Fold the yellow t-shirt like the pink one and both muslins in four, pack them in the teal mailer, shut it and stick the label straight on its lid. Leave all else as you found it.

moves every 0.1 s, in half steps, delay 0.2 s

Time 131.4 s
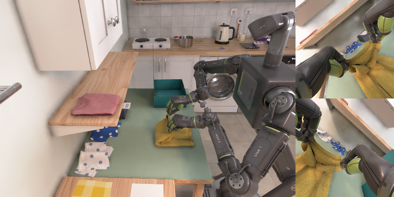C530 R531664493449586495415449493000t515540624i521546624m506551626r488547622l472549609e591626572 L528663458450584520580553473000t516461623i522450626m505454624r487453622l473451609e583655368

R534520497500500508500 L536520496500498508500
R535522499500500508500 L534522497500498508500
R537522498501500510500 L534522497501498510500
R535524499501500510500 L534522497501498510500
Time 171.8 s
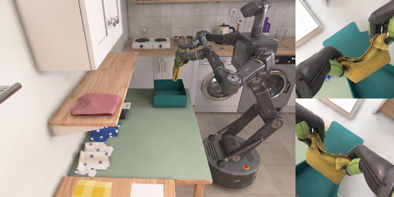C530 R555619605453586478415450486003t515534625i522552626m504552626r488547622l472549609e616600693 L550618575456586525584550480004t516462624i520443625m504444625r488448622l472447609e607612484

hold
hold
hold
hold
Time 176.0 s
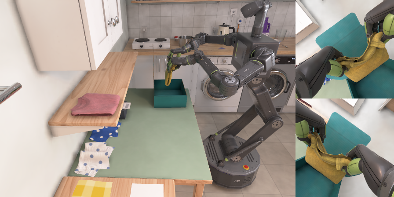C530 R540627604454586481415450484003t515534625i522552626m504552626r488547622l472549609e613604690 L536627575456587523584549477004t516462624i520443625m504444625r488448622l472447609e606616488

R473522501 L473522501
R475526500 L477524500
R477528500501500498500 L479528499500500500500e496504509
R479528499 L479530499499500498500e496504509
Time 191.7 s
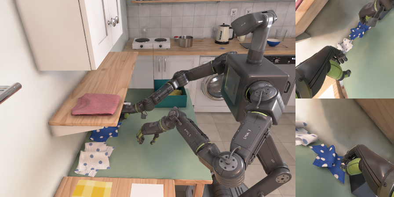C530 R449679497443582502418443494005t515537624i521556625m504557626r487558621l472559609e552633548 L495661435479598501593520471031t515477624i521430625m504430625r488430621l472427609e562624358

R477512498
R477512498499500498500
R479512498499500498500
R481510497499500498500
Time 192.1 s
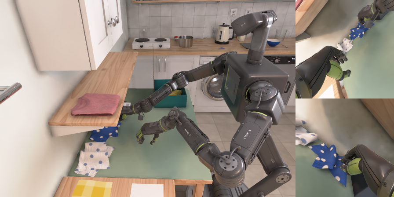C530 R444681497444583503417444495005t515537624i521556625m504557626r487558621l472559609e550633544 L495661435479598501593520471031t515477624i521430625m504430625r488430621l472427609e562624358

R485516500
R490520501
R498526501
R501524502
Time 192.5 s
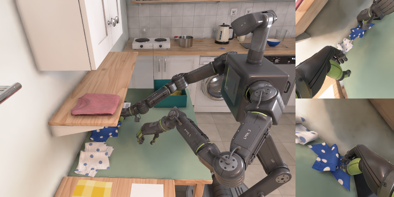C530 R440685496445584502417445495005t515537624i521556625m504557626r487558621l472559609e549633536 L495661435479598501593520471031t515477624i521430625m504430625r488430621l472427609e562624358

R501514504
hold
hold
hold
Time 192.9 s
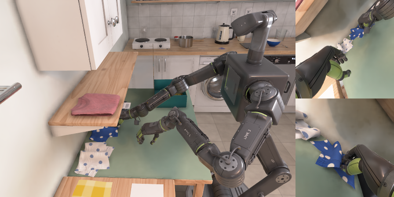C530 R439689496445583502417445495005t515537624i521556625m504557626r487558621l472559609e549635532 L495661435479598501593520471031t515477624i521430625m504430625r488430621l472427609e562624358

hold
hold
R505498503
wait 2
Rt500499500
R502496501
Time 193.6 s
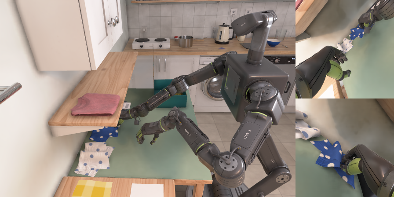C530 R439689496445583502417445495005t515537624i521556625m504557626r487558621l472559609e549635532 L495661435479598501593520471031t515477624i521430625m504430625r488430621l472427609e562624358

hold
R502498501
R502500501
R504502501
R504504501
R502504501
R502504501t500497501
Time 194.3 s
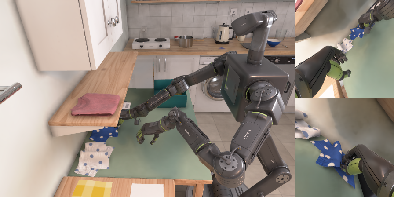C530 R439690496445583502417445495004t515539624i521556625m504557626r487558621l472559609e549635532 L495661435479598501593520471031t515477624i521430625m504430625r488430621l472427609e562624358

R502498501t500496501
Rt500495502
Rt500494502
hold
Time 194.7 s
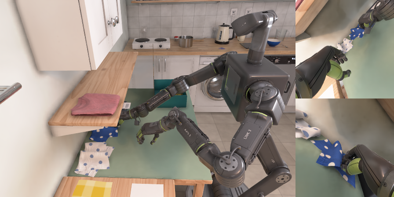C530 R439690496445583502417445495003t515539623i521556625m504557626r487558621l472559609e549635531 L495661435479598501593520471031t515477624i521430625m504430625r488430621l472427609e562624358

Rt500494501
Rt500493501
Rt500493502
R511500501
R523500500t500493502
R532500502
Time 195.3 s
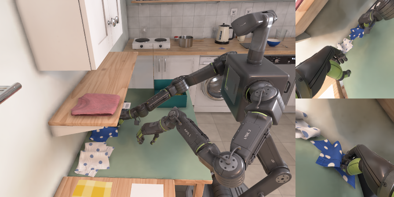C530 R439690496445583502417445495004t515538624i521556625m504557626r487558621l472559609e549635531 L495661435479598501593520471031t515477624i521430625m504430625r488430621l472427609e562624358

R533500499
R531502500t500493501
R531502500
R533502499
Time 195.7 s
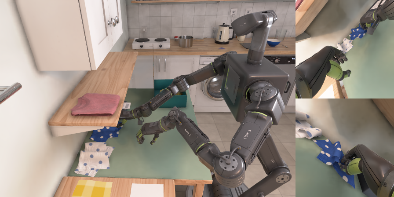C530 R445689496445583502417445495005t515537624i521556625m504557626r487558621l472559609e551637538 L495661435479598501593520471031t515477624i521430625m504430625r488430621l472427609e562624358

R532502497
R533502499
R532502497
R531504498e509502516
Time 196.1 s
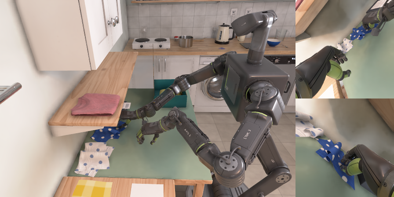C530 R451689495445583502417445495006t515536624i521556625m504557626r487558621l472559609e554639543 L495661435479598501593520471031t515477624i521430625m504430625r488430621l472427609e562624358

R531504498
R533502499
R533502499t499494502
R531502500
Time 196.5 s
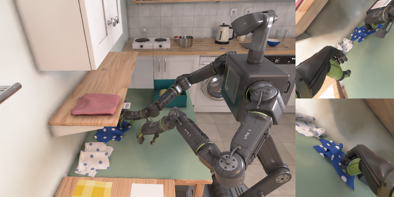C530 R457690495445583502417445495005t515537624i521556625m504557626r487558621l472559609e556640548 L495661435479598501593520471031t515477624i521430625m504430625r488430621l472427609e562624358

R533504499
R525504500t500494502
R513504501
hold
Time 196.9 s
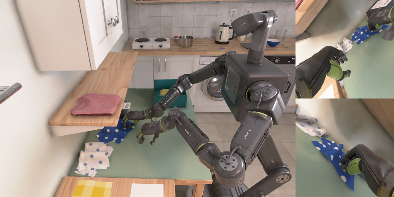C530 R463690495445583502417445495004t514538624i521556625m504557626r487558621l472559609e559641551 L495661435479598501593520471031t515477624i521430625m504430625r488430621l472427609e562624358

hold
R516504500
R531504500t501492501
R537504500
R537504500e510502516
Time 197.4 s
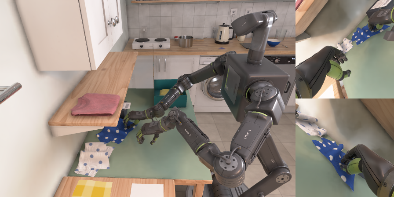C530 R465690495445583502417445495004t514538625i521556625m504557626r487558621l472559609e560642552 L495661435479598501593520471031t515477624i521430625m504430625r488430621l472427609e562624358

R535504499t500491501
R535504501t500491502
R535504501
R535504501
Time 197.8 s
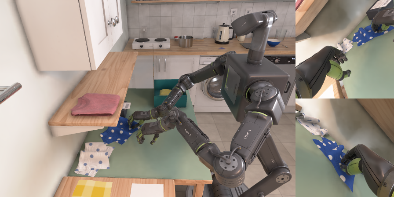C530 R472690494445583502417445495005t515537624i521556625m504557626r487558621l472559609e563642556 L495661435479598501593520471031t515477624i521430625m504430625r488430621l472427609e562624358

R537504500
R537506498
R537506498
R535506501e509502510
